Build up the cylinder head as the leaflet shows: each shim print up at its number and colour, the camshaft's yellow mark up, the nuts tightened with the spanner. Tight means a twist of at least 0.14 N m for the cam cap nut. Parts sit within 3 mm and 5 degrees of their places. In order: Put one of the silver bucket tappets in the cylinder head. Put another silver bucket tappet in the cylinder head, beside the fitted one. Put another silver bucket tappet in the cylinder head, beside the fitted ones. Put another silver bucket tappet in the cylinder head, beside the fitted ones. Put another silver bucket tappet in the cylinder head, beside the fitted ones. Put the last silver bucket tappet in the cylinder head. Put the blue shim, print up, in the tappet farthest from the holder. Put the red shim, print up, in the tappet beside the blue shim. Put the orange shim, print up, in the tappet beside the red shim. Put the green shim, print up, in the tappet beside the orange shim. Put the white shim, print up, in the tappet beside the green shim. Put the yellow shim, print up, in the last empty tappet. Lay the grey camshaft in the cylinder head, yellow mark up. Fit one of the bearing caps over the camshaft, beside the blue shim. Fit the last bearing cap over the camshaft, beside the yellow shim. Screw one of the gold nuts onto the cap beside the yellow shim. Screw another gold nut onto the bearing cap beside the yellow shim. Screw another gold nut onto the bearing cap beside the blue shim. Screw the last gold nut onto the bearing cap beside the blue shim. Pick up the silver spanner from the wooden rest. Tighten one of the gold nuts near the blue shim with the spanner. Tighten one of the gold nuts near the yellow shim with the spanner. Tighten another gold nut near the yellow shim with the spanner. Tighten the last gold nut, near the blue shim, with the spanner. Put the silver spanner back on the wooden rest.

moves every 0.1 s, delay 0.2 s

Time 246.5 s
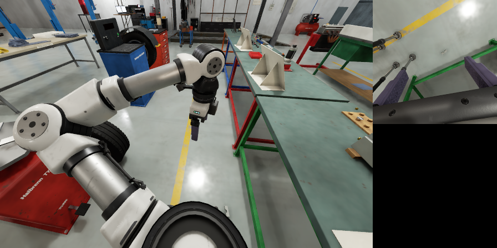C544 R514584330499600501539499592104e434548295

R500521500e500522500
R500522500e500522500
R500522500e500522500
R500521500e500521500
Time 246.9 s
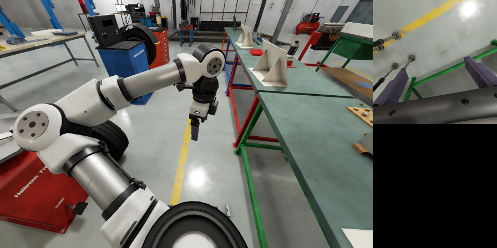C544 R514584330499600501539499592104e434547295

R500520500e500520500
R500520500e500520500
R500521500e500521500
R500521500e500521500
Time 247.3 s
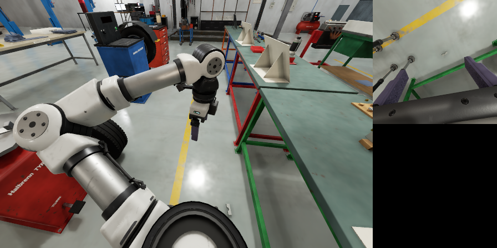C544 R514584330499600501539499592104e434547295

R500520500e500520500
R500520500e500520500
R500521500e500521500
R500521500e500521500
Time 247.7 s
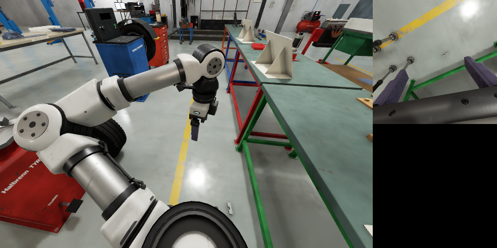C544 R514584330499600501539499592104e434547295

R500521500e500521500
R500521500e500521500
R500522500e500521500
R500520500e500520500
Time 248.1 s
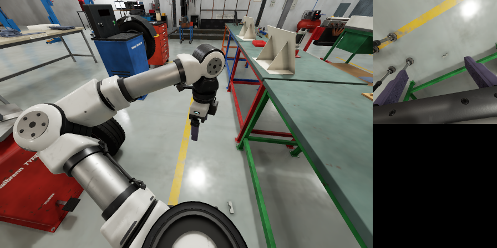C544 R514584330499600501539499592104e434547295

R500519500e500520500
R500520500e500520500
R500520500e500520500
R500519500e500520500
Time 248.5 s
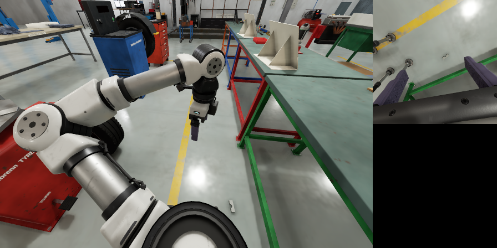C544 R514584330499600501539499592104e434547295

R500520500e500520500
R500520500e500520500
R500520500e500520500
R500519500e500520500
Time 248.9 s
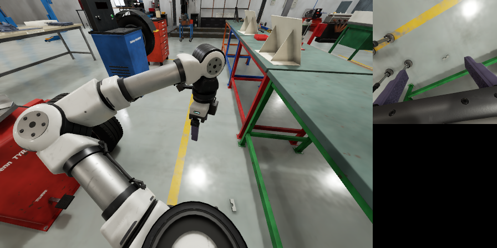C544 R514584330499600501539499592104e434547295

R500518500e501519500
R500514500e501518500
R500511500e501513500
R500507500e501507500
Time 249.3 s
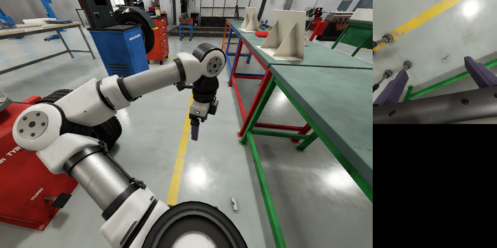C544 R514583330499600501539499592104e434547294

hold
hold
R500501500
hold
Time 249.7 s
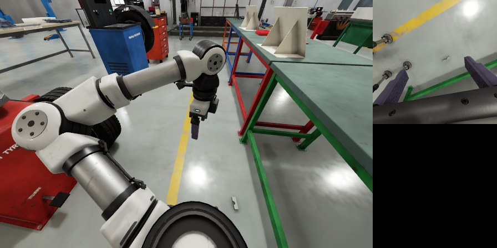C544 R514582330499600501539499592104e434547294

hold
R505511499500499500500
R511524498500498501500
R516537497500498501500
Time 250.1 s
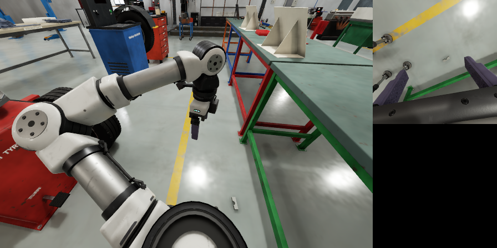C544 R514583330499600501539499592104e434547294

R520545495500497501500
R522550495500496501500
R523552495500496501500
R523552495500497501500
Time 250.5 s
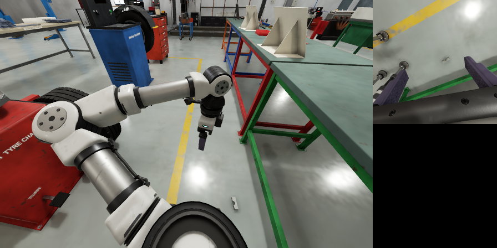C544 R521599329497600501536500593104e436550299

R524552495500497501500
R524552495500496501500
R523552495501496501500
R523551495501497501500
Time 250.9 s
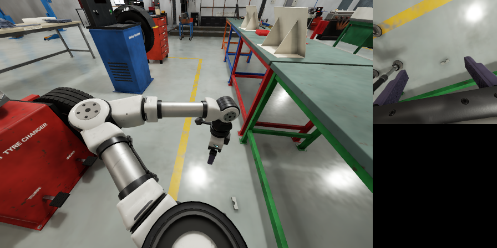C544 R531621327495600501531501595104e443555309

R523551495500497501500
R523552495500497501500
R523552495501496501500
R523551495501496501500
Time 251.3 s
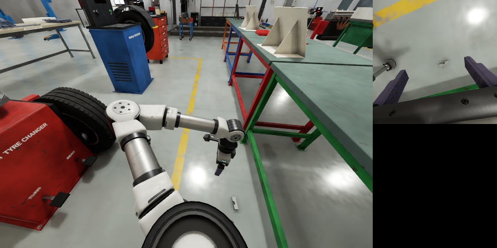C544 R541643324493600500526501597104e454563321

R524551495500496501500e530537518
R524551495500497500500e531538514
R523552495500497501500e531537511
R523552495500497501500e533535509
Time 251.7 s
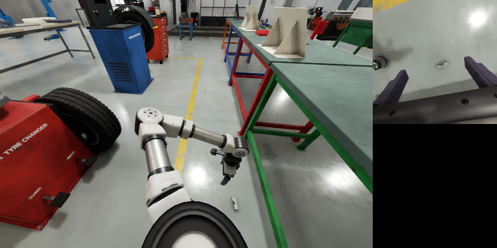C544 R552668322492600500520501598104e471580331

R523550495501497501500e533534506
R523553495501496501500
R524551495500496501500
R524551495500497500500
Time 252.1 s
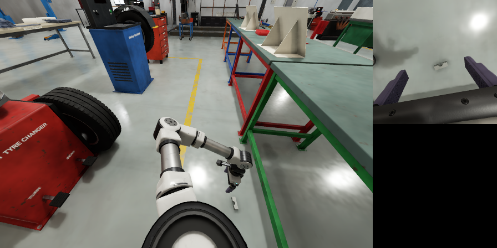C544 R562689320489599500515502599104e485595333

R523551495501497500500
R523552495501496501500
R523552495500496501500
R524551495500497500500
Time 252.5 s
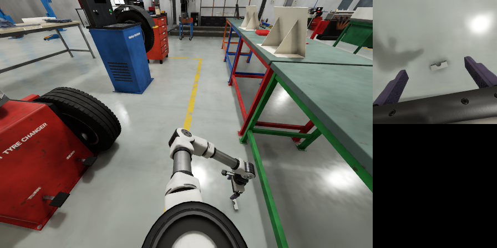C544 R572711317488599499510502600104e500609332

R524551496501497500500
R524551496501497501500
R523549496500497501500
R519544496500497500500
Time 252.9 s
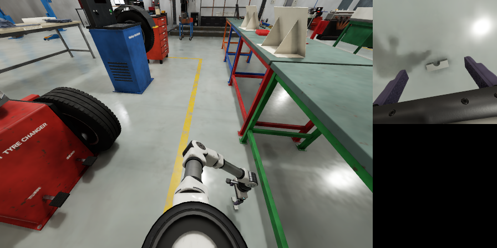C544 R580730315487599499505502600104e511620327

R515538498
R510528499501499499500
R506518500
R503508501
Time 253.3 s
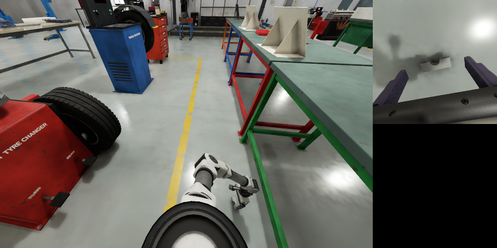C544 R588749314485599498502502600104e526633315

R501503500
hold
hold
hold
R502505500500500500492
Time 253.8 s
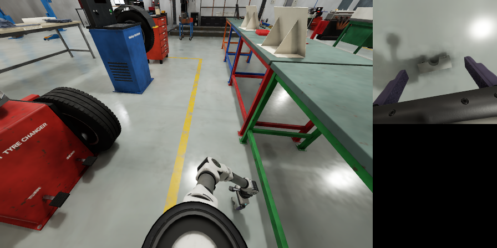C544 R588751314486599499502502600104e527634314

R505511499500499499500
R508518497
R508521498501499498500
R507522497
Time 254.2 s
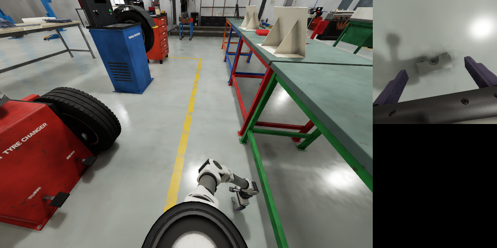C544 R590755313487599498501502600104e530637311

R506520499
R503518499
R501516500500500499500
R501513500
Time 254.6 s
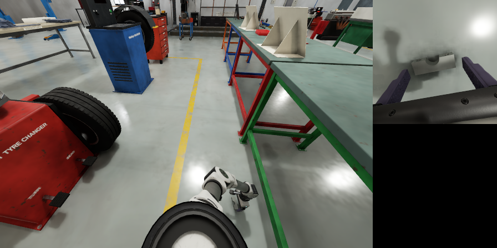C544 R592763313488599499500501600096e534641305

R501510500
hold
hold
hold
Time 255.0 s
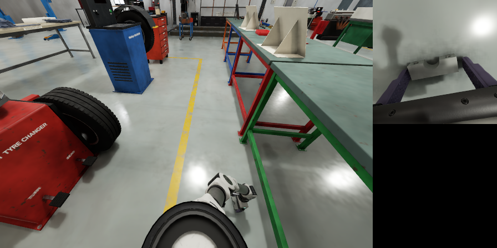C544 R592768312488599499500501600096e538644299

hold
hold
R500500499
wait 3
R500500500500500500460
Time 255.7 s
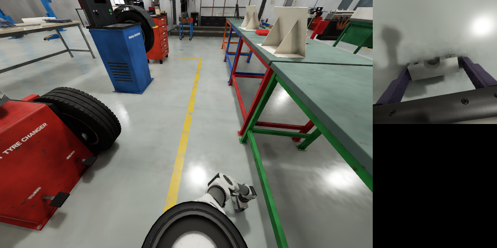C544 R592768312489599499500501600096e538644299

R500500500500500500460
R500500500500500500460
R500500500500500500460
R500500500500500500460
R500500500500500500490
R499498500500500500490
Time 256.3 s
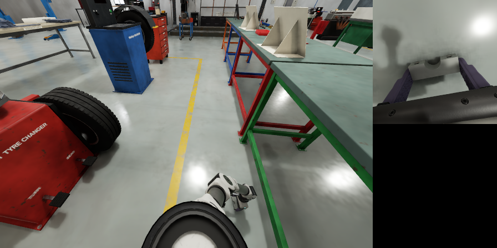C544 R592768312489599499500501600080e538644299

R499495500500500500490
R498490501
R497485501
R496482501
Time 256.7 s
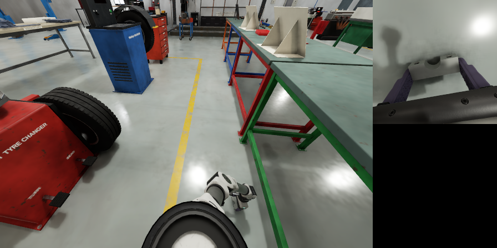C544 R592766312489599499500501600080e536643302

R495482500
R496484501
R497487500
R498492500
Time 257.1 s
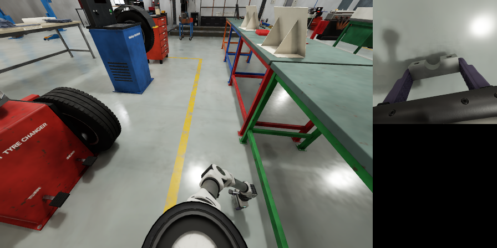C544 R590760313489599499500501600080e532640308

hold
hold
hold
hold
R497490500e491498506
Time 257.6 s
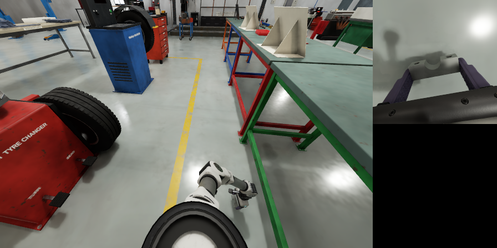C544 R590757313489599499500501600080e529638311

R493480501
R489468503
R485462502
R483458502
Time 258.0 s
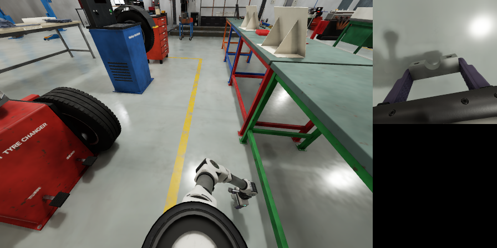C544 R587750313489599499500501600080e523634316

R483457502
R483456502
R482455502
R481454503
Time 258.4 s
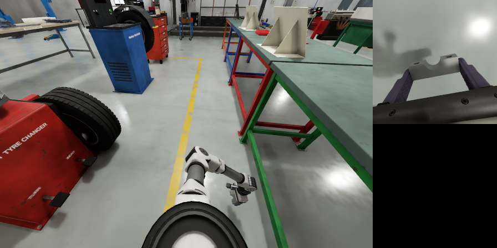C544 R581734314489599500500500600080e514626323

R481454504499501500500
R480453504e470474510
R480453505499501500500e469473508
R480453505499501500500
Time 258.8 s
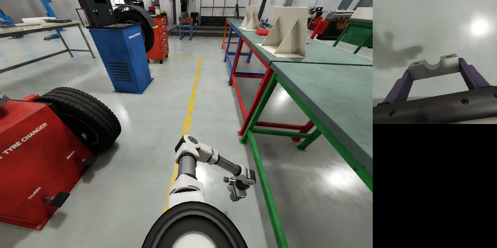C544 R573715316490599499501501600080e502614330

R480453505500502499500
R479453504
R480452505500501499500
R480453505499501500500
